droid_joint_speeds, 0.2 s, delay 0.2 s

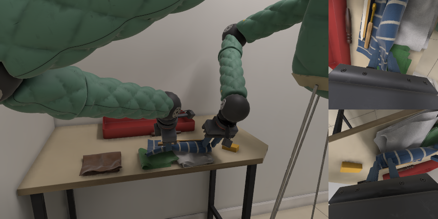R joints 75 8 -131 123 30 -95 -20, 447 46 49, 55 -14 -82, 43 89 13, 26. L joints 47 60 -92 126 26 -48 -38, 538 178 55, 38 -35 -85, -74 44 -51, 24. Torso joints 865. Base. Camera -55 697 417, 73 -62 -28, -65 -76 0

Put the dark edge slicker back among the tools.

[0.07, 0.11, 0.14, 0.17, 0.15, 0.10, -0.05, 0.77, 0.21, 0.06, -0.04, 0.10, 0.44, -0.18, -0.20, 0.78, -0.001, 0.000, 0.000, 0.00]
